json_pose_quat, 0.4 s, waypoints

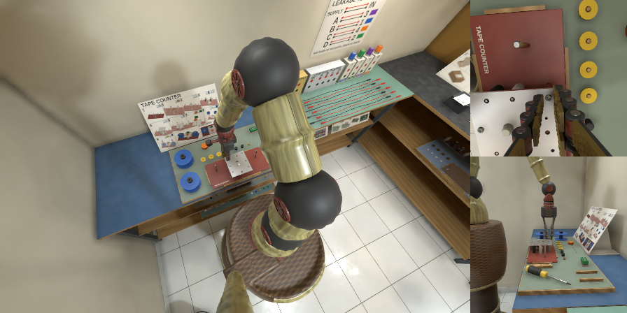R 463 -21 903, 0 0 -100, 99 -13 0, 14. Camera 35 160 1728, 43 -23 -87, -47 -88 0
{"arm": {"position": [0.463, -0.021, 0.903], "rotation": [0.001, 0.753, 0.658, -0.001], "gripper": 0.014}}

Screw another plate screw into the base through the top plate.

{"arm": {"position": [0.466, -0.019, 0.903], "rotation": [0.001, 0.358, 0.934, -0.002]}}
